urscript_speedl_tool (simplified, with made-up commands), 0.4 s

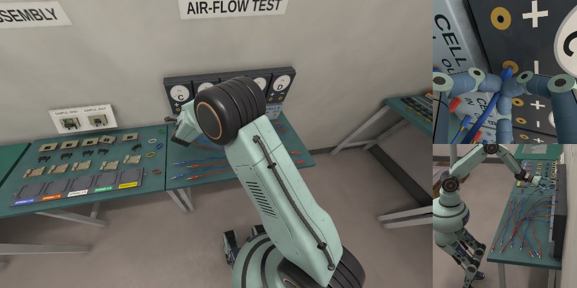R -147 528 602, -5 33 94, 61 -74 29, 3, tips 0 -12 133, 3 1 129, -11 5 133. Base. Head -10 54. Camera 693, 0 81 59, 100 0 0

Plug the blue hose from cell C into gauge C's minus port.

speedl(in_tool([0.009, 0.004, 0.030, 0.00, 0.00, 0.00]), a=5)
rq_move(255)
set_thumb([0.000, 0.006, -0.003])
set_index([-0.007, -0.003, -0.005])
set_middle([0.006, -0.004, -0.005])
set_base([0.000, 0.000, 0.000])
set_head([0.00, 0.00])
